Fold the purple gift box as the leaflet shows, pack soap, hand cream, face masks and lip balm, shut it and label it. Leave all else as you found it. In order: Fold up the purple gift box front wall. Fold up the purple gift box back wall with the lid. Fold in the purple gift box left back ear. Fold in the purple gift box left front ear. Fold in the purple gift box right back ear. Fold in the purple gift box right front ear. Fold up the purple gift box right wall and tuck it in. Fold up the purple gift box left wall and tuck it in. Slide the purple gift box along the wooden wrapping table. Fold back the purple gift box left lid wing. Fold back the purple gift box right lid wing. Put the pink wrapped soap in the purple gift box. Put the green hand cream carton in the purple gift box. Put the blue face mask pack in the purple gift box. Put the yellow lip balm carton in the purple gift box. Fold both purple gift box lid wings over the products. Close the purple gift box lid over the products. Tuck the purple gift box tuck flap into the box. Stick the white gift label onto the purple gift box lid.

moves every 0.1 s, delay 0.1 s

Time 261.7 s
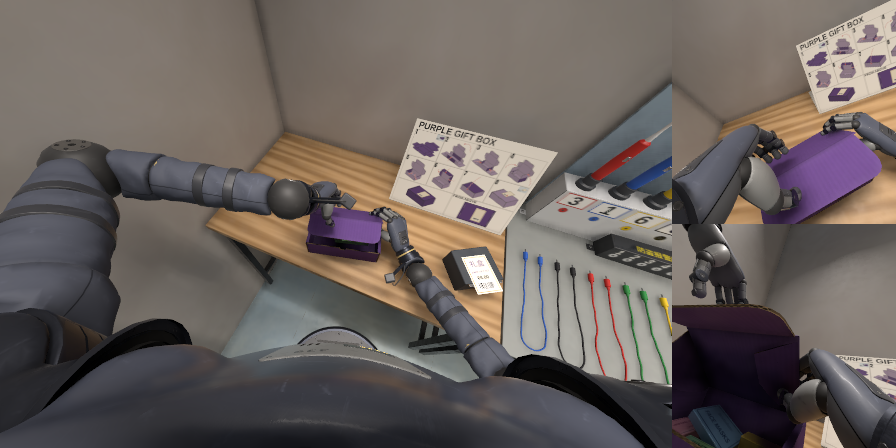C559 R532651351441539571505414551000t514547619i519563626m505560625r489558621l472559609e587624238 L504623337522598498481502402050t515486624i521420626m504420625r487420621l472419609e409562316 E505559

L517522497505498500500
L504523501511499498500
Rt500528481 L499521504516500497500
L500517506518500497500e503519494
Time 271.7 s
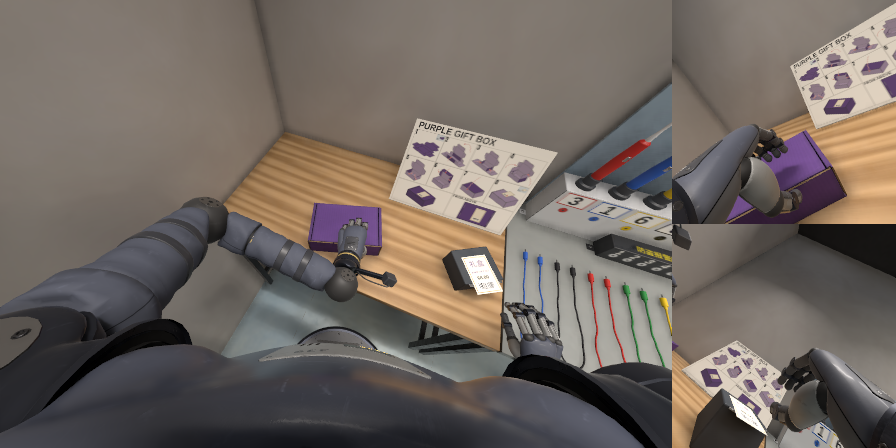C559 R608642277509540591495409540026t515526624i521567625m504567625r488568621l473570610e584592172 L523648330524588541492544410056t515488624i521418625m504417625r487417622l473415609e436593312 E505559

hold
R501515507
R501530514
R501533518
R502530519
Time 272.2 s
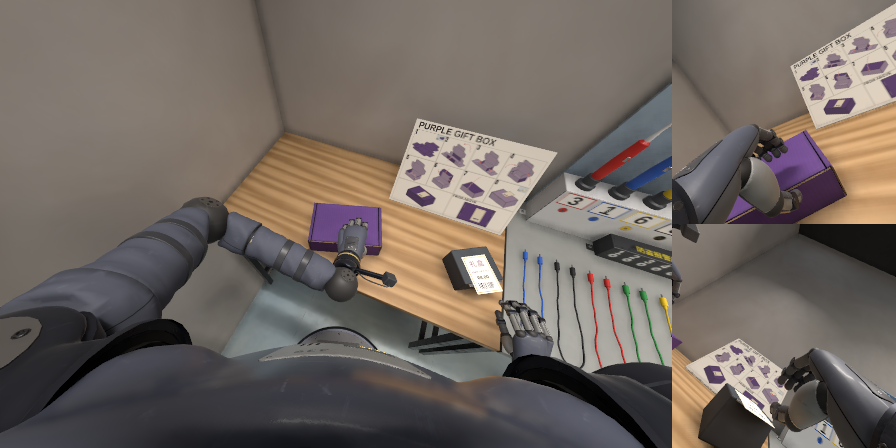C559 R608648280509540591495408540026t515526624i521568625m504567625r488568621l473570610e584597176 L523648330524588541492544410056t515488624i521418625m504417625r487417622l473415609e436593312 E505559

R502520522
R501509524
R501503522
R502501518
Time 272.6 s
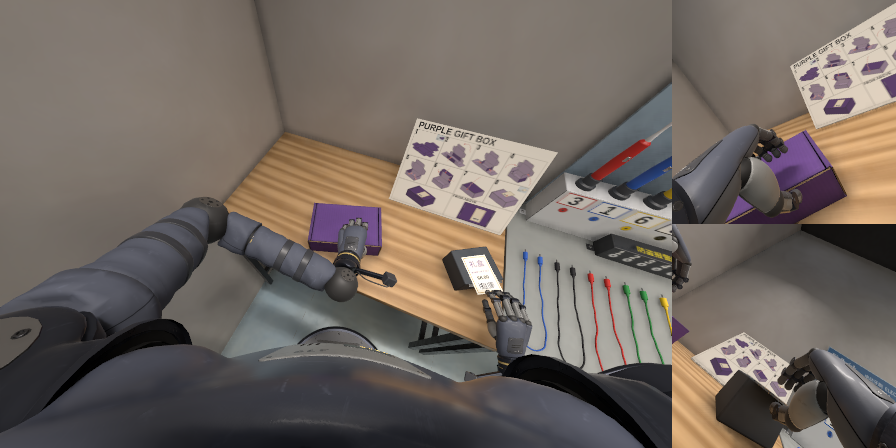C559 R609657290509539591495408540026t515526624i521568625m504567625r488568621l473570610e585606186 L523648330524588541492544410056t515488624i521418625m504417625r487417622l473415609e436593312 E505559

R501500511
hold
hold
R500500499t500505500i500497500m500496500r499497500l500496500
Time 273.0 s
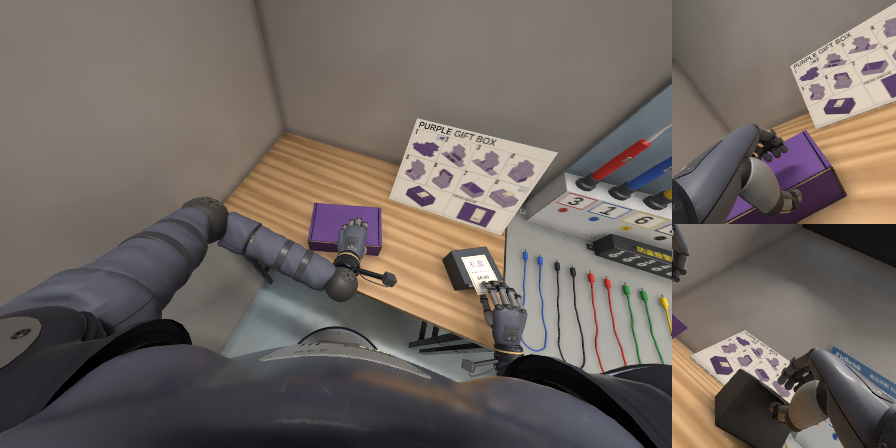C559 R609658295509540591495409540026t515526624i521568625m504567625r488568621l473570610e586608189 L523648330524588541492544410056t515488624i521418625m504417625r487417622l473415609e436593312 E505559

Ri500496500r499496500l500495500
Rt500505500m500495500r500496500l500495500
Rt500505500i500496500m500495500r500496500l500494500
Rt500504500i500496500m500495500r500496500l500494500
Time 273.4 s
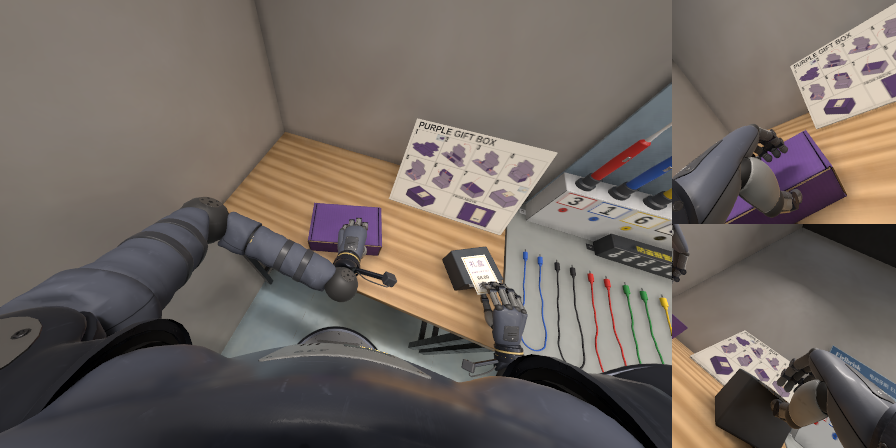C559 R609658295509540591495409540017t515531625i521564625m504563625r487565621l472566610e586608189 L523648330524588541492544410056t515488624i521418625m504417625r487417622l473415609e436593312 E505559

Rt500505500i500496500m500495500r500496500l500494500
Rt499505500i500496500m500495500r500496500l500494500
Rt499505500i500496500m500495500r500496500l500494500
Rt500505500i500496500m500495500r500496500l500495499
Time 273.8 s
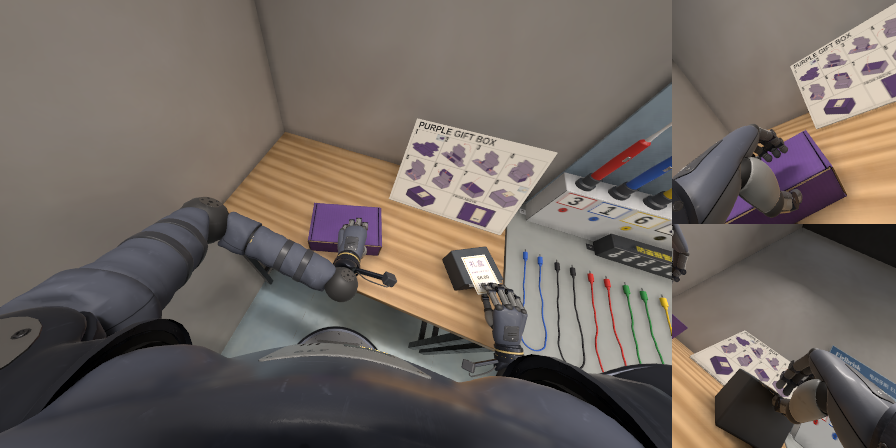C559 R609658295509540591495409540006t515536625i521559625m504557625r487560621l472558610e586608189 L523648330524588541492544410056t515488624i521418625m504417625r487417622l473415609e436593312 E505559

Rt500505500i500496500m500495500r500496500
Rt500501500i500495500m499500500r500496500
Ri500495500r500495500
Rt500505499i500499500m500497499r500493500l500497500
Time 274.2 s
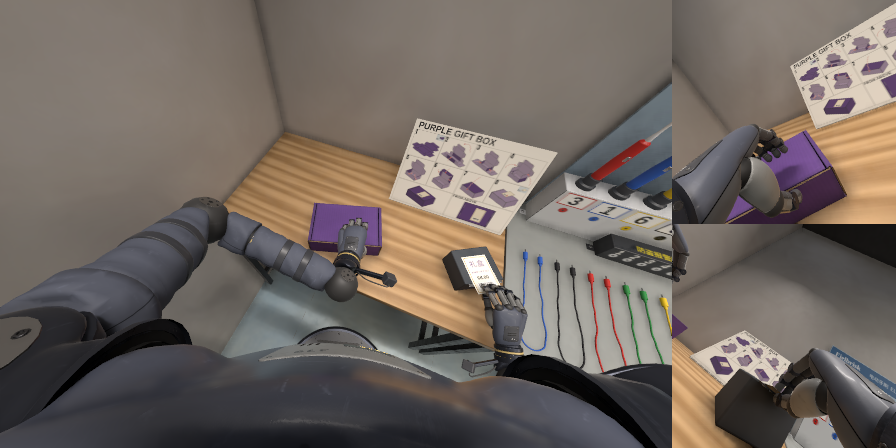C559 R609658295509540591495409540000t515540625i521555625m504553626r487555621l472553609e586608189 L523648330524588541492544410056t515488624i521418625m504417625r487417622l473415609e436593312 E505559

Rt501511496i500498498m500496498
Rt502516494i500495497m501495498
R500499500t502517494i500494497m501495498r501497499
R500495497t502513495i499492497m501494498
